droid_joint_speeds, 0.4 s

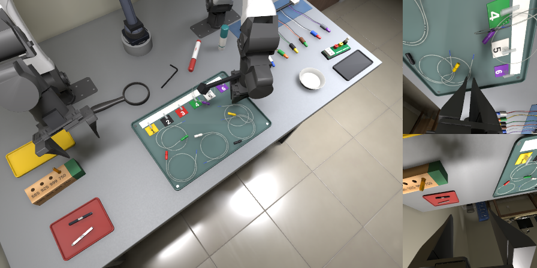R joints -6 -32 130 43 82 -7, 310 -308 138, 63 7 -77, -7 100 3, 75. L joints 28 23 94 63 99 89, 379 116 40, 7 15 -99, -88 47 1, 12. Camera 638 -242 700, -30 29 -91, 59 80 6

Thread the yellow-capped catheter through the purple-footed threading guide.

[0.00, 0.00, 0.00, 0.00, 0.00, 0.00, 0.00, 0.00, 0.01, 0.05, -0.07, 0.01, 0.04, 0.80]
